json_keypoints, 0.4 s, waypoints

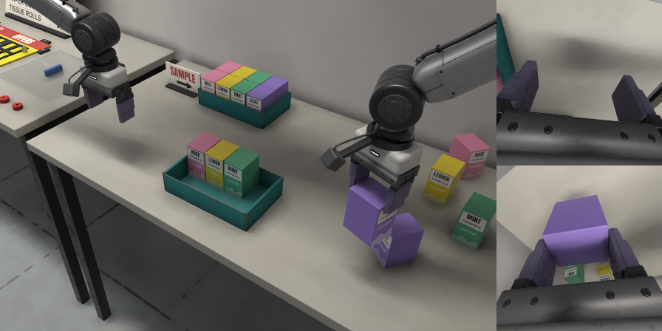R -17 -383 213, -1 0 -100, 31 95 0, 65. L -54 238 162, 0 0 -100, -2 100 0, 94. Base. Camera -612 -553 715, 64 46 -62, 59 -81 1
{"right": {"points": [-16.6, -383.2, 332.7, -30.3, -423.6, 212.7, -4.3, -342.6, 212.6]}, "left": {"points": [-53.5, 237.3, 281.9, -54.5, 294.4, 162.1, -52.8, 180.9, 161.8]}, "base": [0.0, 0.0, 0.000]}

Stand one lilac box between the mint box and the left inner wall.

{"right": {"points": [7.7, -280.6, 336.3, -25.1, -305.9, 216.3, 39.9, -254.6, 216.3]}, "left": {"points": [-53.3, 237.8, 282.2, -54.3, 295.0, 162.4, -52.5, 181.5, 162.0]}, "base": [-0.2, 0.1, 0.000]}
